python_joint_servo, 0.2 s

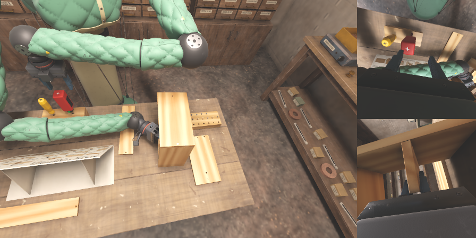R joints 37 30 -84 100 -58 -54 15, 733 46 118, 94 35 0, 0 0 -100, 16. L joints 75 -2 -101 124 72 -90 98, 327 -233 270, -1 1 -100, 47 88 0, 66. Torso joints 890. Base. Camera 950 -182 868, -35 39 -85, 58 80 13
right.servo_j([0.651, 0.520, -1.470, 1.745, -1.016, -0.937, 0.265])
right.gripper.move(0.016)
left.servo_j([1.306, -0.031, -1.757, 2.157, 1.256, -1.579, 1.719])
left.gripper.move(0.066)
torso.move(0.890)
base.move(0.000, 0.000, 0.000)

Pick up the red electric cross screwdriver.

right.servo_j([0.650, 0.520, -1.470, 1.743, -1.017, -0.938, 0.268])
right.gripper.move(0.000)
left.servo_j([1.285, -0.074, -1.765, 2.118, 1.234, -1.581, 1.770])
